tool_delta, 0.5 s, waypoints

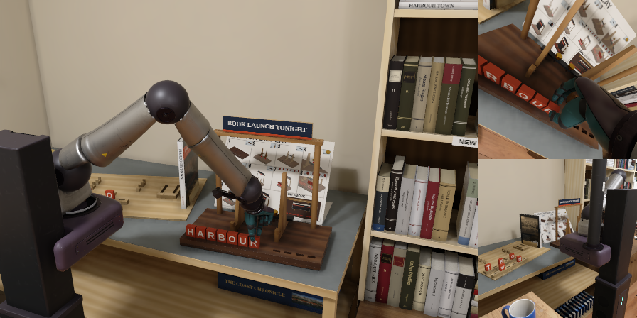R 42 727 1251, 0 100 1, 33 -1 94, 22, tips 15 28 124, 23 65 125, 6 65 125, -10 42 56, -22 42 51. Base. Camera 802, 0 36 93, 100 1 0

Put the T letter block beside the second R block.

R590521457500500497510t500496500i500507500m500507500r500499506l501496507 B500500500
